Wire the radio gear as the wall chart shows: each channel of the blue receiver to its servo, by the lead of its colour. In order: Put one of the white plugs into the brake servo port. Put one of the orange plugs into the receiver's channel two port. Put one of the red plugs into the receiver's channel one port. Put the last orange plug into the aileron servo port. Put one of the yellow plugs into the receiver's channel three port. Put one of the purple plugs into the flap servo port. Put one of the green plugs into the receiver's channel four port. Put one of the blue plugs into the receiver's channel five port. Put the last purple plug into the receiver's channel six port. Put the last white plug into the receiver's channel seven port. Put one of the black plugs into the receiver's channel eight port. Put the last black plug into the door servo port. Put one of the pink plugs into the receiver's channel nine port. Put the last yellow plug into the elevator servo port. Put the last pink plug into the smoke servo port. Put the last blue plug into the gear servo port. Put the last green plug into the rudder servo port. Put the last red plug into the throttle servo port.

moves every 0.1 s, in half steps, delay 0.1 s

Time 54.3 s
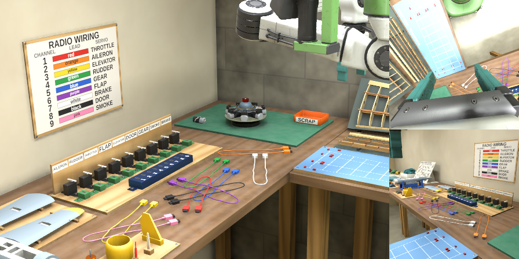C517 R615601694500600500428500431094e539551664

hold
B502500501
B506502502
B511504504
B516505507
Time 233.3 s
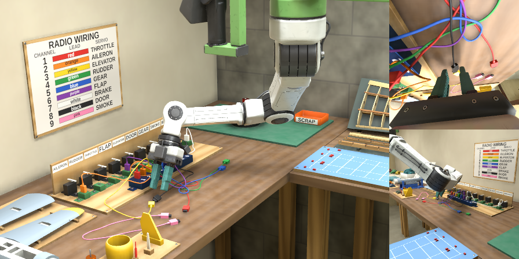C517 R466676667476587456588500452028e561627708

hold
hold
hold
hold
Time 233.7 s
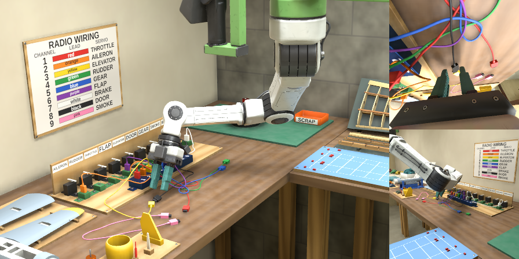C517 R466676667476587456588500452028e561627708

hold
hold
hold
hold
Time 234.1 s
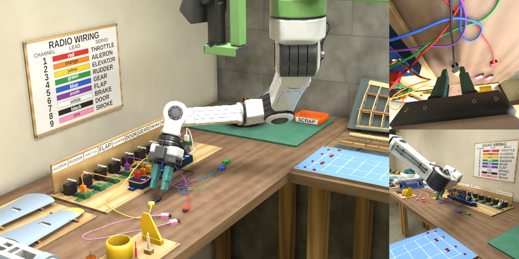C517 R466676667476587456588500452028e561627708

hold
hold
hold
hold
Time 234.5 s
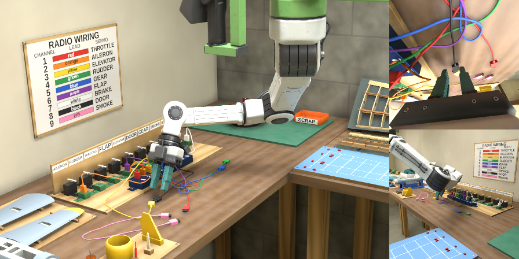C517 R466676667476587456588500452028e561627708

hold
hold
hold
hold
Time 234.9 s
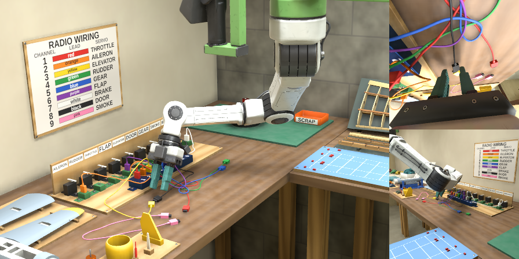C517 R466676667476587456588500452028e561627708

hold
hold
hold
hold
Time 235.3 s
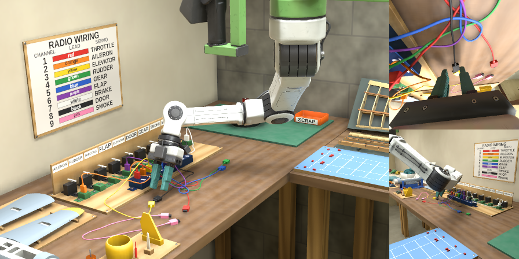C517 R466676667476587456588500452028e561627708

R499502496494504505500
R501508490489506509500
R502516488490508518500
R500520487495510524500
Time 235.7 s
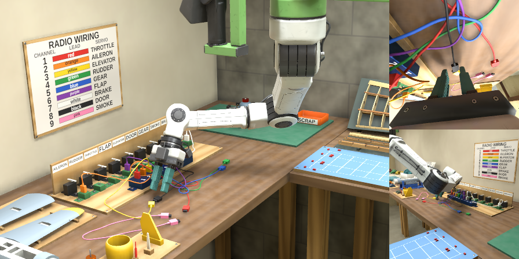C517 R466678665468582452586503449028e567631704

R499516489499506523500e546540460
R498512493505502518500
R499506497505502510500
hold
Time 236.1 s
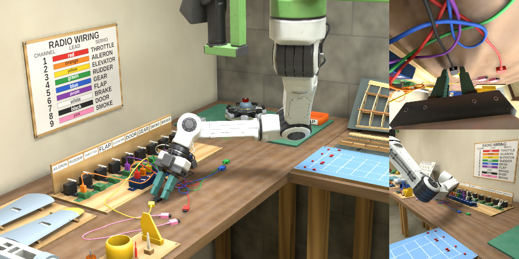C517 R466681663457578454583515446028e573637698

hold
R500500500500500500488
hold
hold
hold
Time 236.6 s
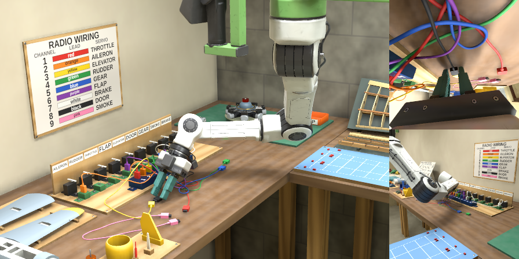C517 R466681663456578455583516446018e574637698

R502500501500500500497
R502500501499500496500
R501502503497498491500
R503504505496498484500
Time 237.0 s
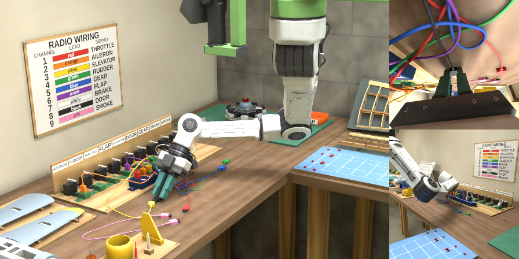C517 R466681664458578454583513446017e574637698

R504504508496500480500
R504506508497500482500
R504506508497500489500
R503506505500500494500
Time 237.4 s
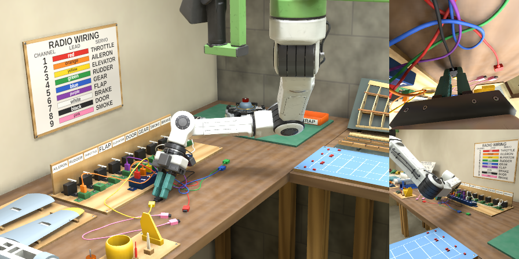C517 R467682665468581451584502446017e568634701

hold
hold
R501504503503500499491
R501504503503500499491
R502504501501500498491
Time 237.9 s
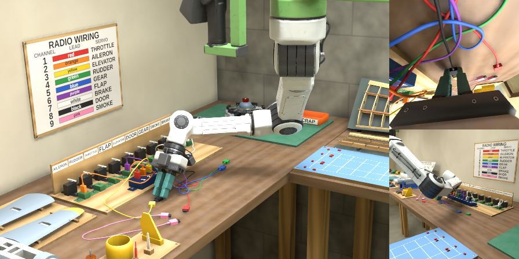C517 R467682665469582451584500446017e567634702

hold
hold
R502504501502500501500
hold
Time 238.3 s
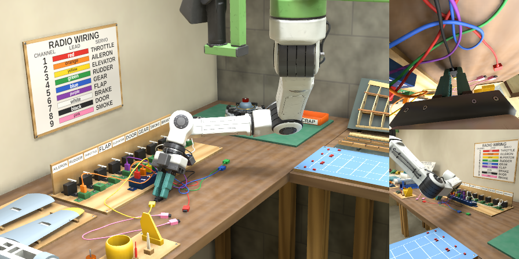C517 R467682665469582451584500446017e567634702

hold
R502496501
R501482503
R502460507503500497500
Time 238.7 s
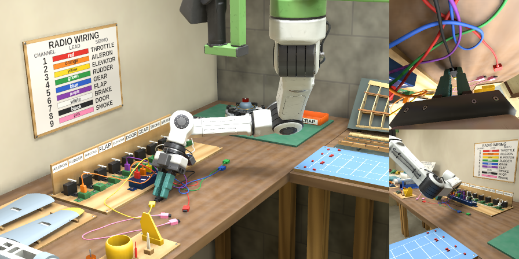C517 R467682665469582452584500446017e568633702

R506440514508500494500
R512424529516500490500
R518416543524502484500
R523418561534502477500
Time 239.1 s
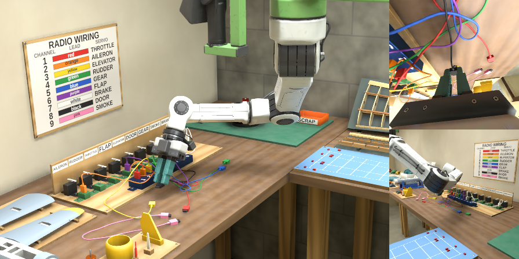C517 R469670669472586457584500446017e566625709

R525430575542502471500
R523448587550502465500e440392544
R517464595555502463500
R502478603555502463500
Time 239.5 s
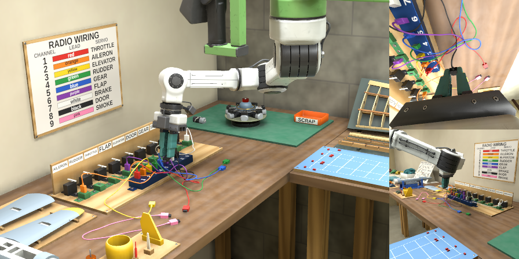C517 R474655684491599486583500445017e556603721

R488490607554502462500
R470502610553500464500
R459510611552500466500e385442473
R453518611550500465500e379452458
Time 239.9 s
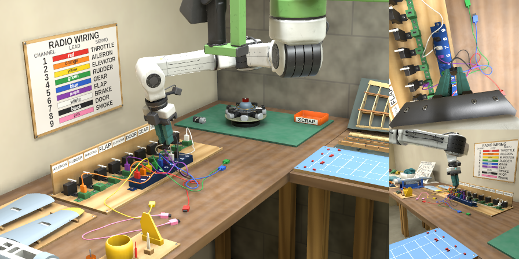C517 R471652707518595526583500444017e537585722

R454524607550500467500e384478447
R459534592545500470500
R467542573540498473500
R478546552534498479500
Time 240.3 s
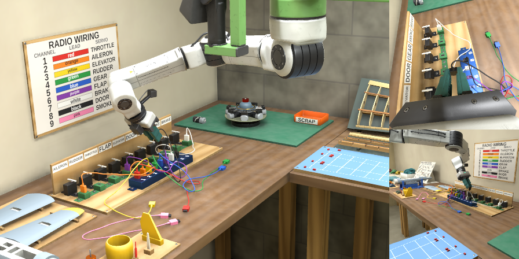C517 R462657729540573556582499443017e513580711

R488546532524498484500
R497536518514498490500
R500526508508498496500
R501514503
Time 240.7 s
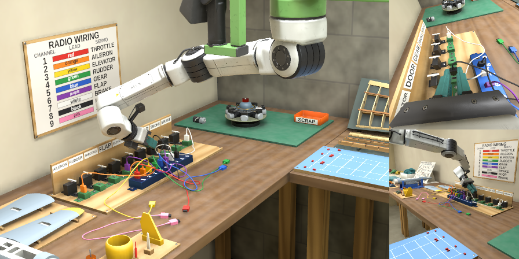C517 R458665737547556568582500443017e501589700

R502506501
hold
hold
hold
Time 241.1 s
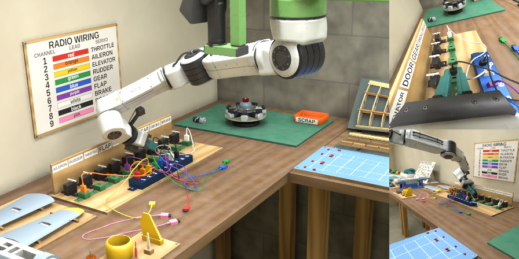C517 R458667738547555569583500444017e500590699

hold
hold
R497508501496500492500
R495518503493500487500
R494522500491500487500
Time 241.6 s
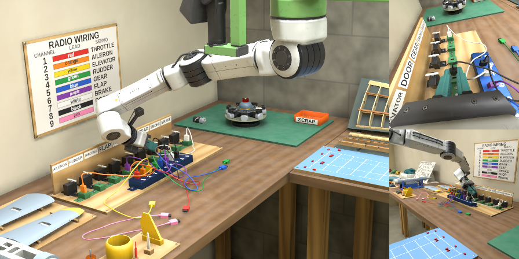C517 R458668738549555568582496443017e500591698

R497522501493500489500
R497516501495500494500
R497510501
R495504503501498504500
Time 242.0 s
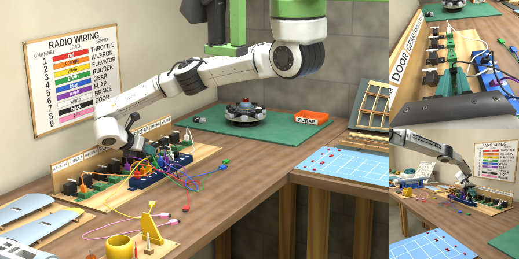C517 R457672738553554565582489443017e496596692

R496504501503498509500
R501504498507500513500
R503506497510500516500
R503506497
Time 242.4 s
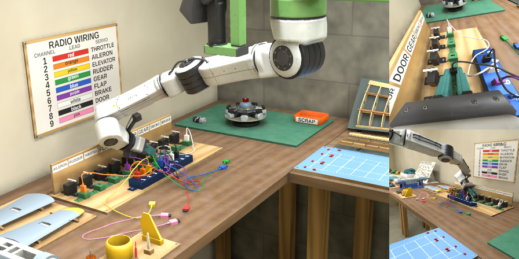C517 R457673738549554568582496443017e497595694

R503506499501500504500
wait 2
R501506498
R501508498
R501510498
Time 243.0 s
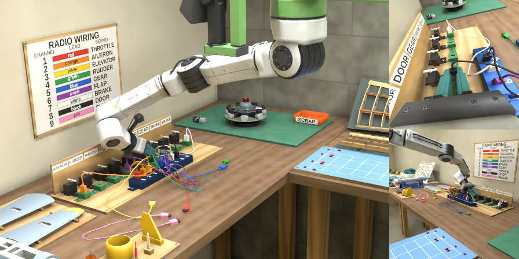C517 R457673738548554569582500443017e498595695

R501512498
R501512498
R501514498
R501514498
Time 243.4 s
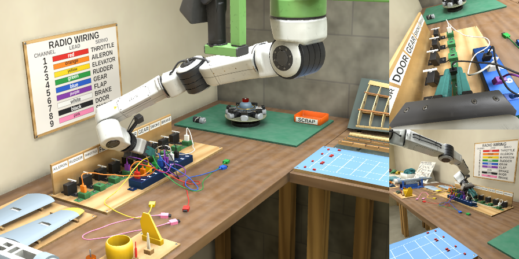C517 R457673738548554569582500443017e497595695

R501514498
hold
R501510498
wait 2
R501502498
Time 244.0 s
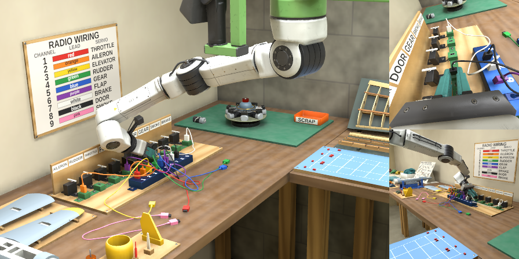C517 R457674738548554569582500443017e497596694

R501496498
hold
hold
R501496498500500500511
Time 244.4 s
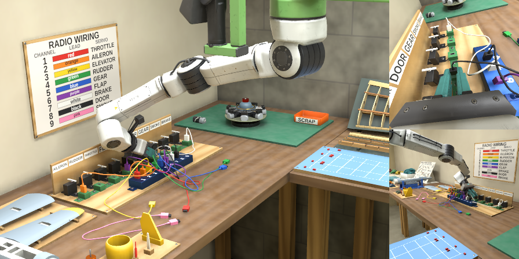C517 R457674738547555569582500443017e498596695

hold
hold
hold
hold
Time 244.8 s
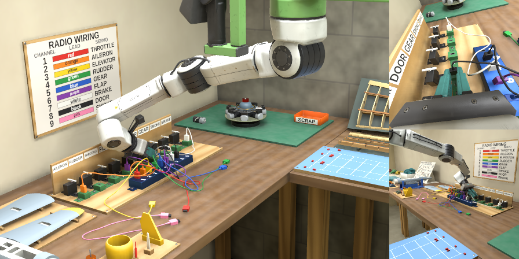C517 R457674738547555569583500444017e498595696

hold
hold
hold
R498486493
R494470486497498501500
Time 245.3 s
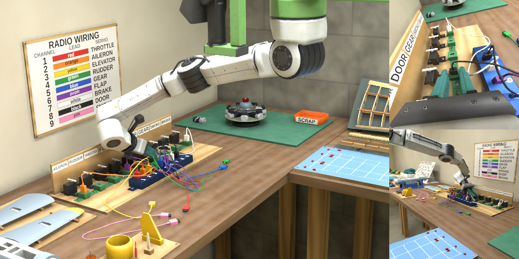C517 R457674738547555569583500444028e498595696

R493450475494490505500
R493436462490480505500
R496430446482468509500e537412551
R502434432476458509500e549404553
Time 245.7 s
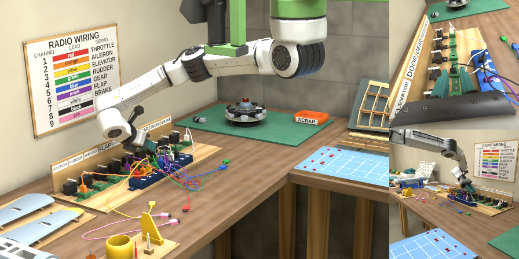C517 R455664733540559570587500450028e502586702

R510452419470452510500
R513472412467446506500
R511486409465442504500
R512496407464442501500
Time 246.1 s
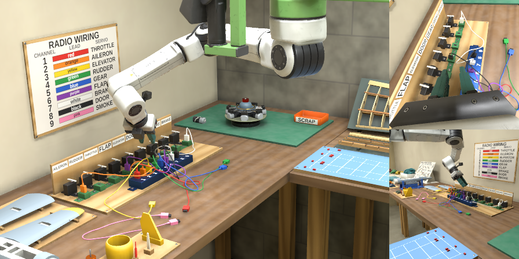C517 R457654716511575565599500484028e514569713

R512502407461442496500
R511504409463440493500
R508504413464440489500
R508502413465440485500
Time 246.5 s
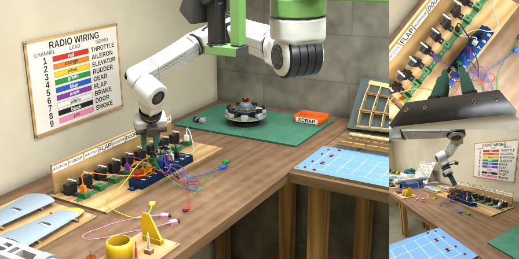C517 R460654694487591539594499534028e526566719

R511502411466440481500
R511504411467440477500
R509504411470440474500
R509504409475440473500
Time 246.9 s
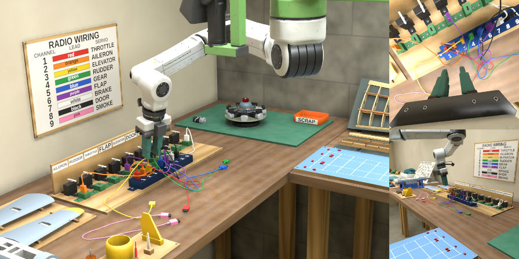C517 R462654677490599513574499567028e527568719

R510506407480440471500
R511510405483442467500
R511520405487446467500
R512530407490448470500
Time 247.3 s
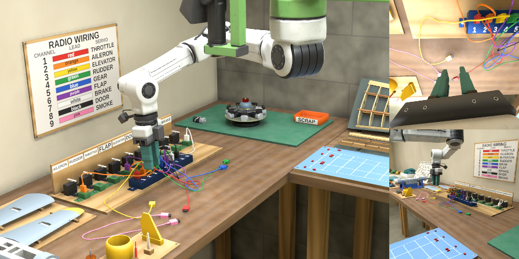C517 R464656657510599497537499593028e515573713

R511540418493456475500
R508542433496466480500
R506536454498478487500
R504528472500488492500
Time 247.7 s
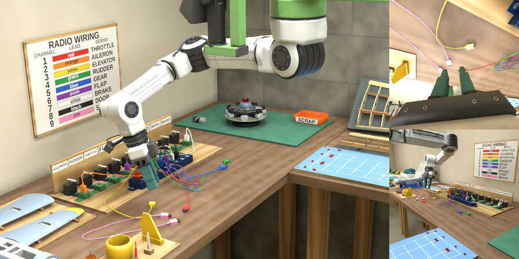C517 R466663639531595499504500600028e499582700

R502514488
hold
hold
R500500500
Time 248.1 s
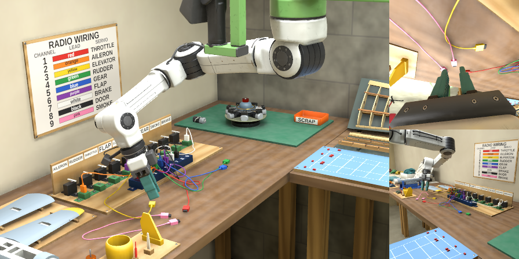C517 R466667636534594501499500600028e495585696

hold
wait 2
R508512500501502490500
R515528500500504479500
R519544500499506470500
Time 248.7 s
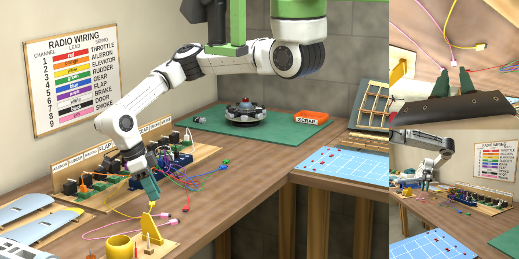C517 R467669636539592500500500600028e495586695

R521552500499506468500
R516550501499504475500
R508538500500502487500
R504524499
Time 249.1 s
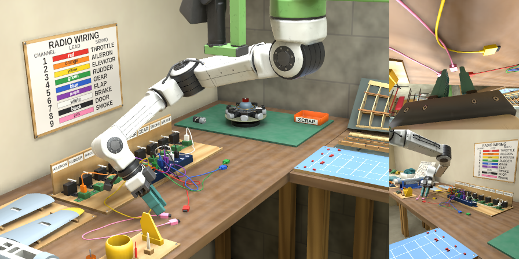C517 R471680636557582498504500600028e493596689

R500512500500500500500
hold
R500500500
R500500500500500500472
R500500500
